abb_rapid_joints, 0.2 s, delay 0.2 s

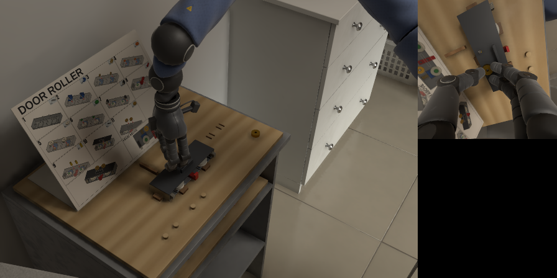R joints 3 117 -27 115 -58 14 31, 474 -724 82, 1 0 -100, 16 99 0, 9, tips 0 -16 177, 15 15 178, -15 15 178. Torso joints 625. Base. Camera 956 56 1023, -44 -57 -69, -79 61 0
MoveAbsJ [2.9,116.7,-26.7,114.9,-57.7,14.4,31.4], vmax, fine, tool0;
g_MoveTo 8.8;
Set_thumb [0.0,-16.3,176.8];
Set_index [15.2,15.3,178.2];
Set_middle [-15.2,14.6,178.2];
Set_torso [625.4];
Set_base [0.0,0.0,0.0];

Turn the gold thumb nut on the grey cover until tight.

MoveAbsJ [-0.9,120.7,-27.4,115.4,-51.7,16.0,-12.3], vmax, fine, tool0;
g_MoveTo 9.4;
Set_thumb [0.0,-16.2,176.4];
Set_index [15.2,15.9,178.4];
Set_middle [-15.2,14.9,178.3];
